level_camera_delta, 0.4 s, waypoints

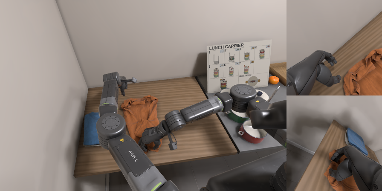R 2 749 404, -1 100 0, -100 -1 0, 29, tips 14 26 124, 23 70 125, 6 71 125, -10 41 64, -21 40 58. L -143 668 739, 4 99 10, -3 10 -99, 40, tips 15 -19 124, 23 -75 125, 7 -74 126, -10 -40 66, -21 -39 60. Base. Camera 764, -3 69 72, 100 4 0

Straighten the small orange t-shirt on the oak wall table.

R502502493500500500501t501500500i500500500m500501500r500499499l500500500 L500500500500500500501t500500501i500500500m500500500r500500499l499500499 B500500500
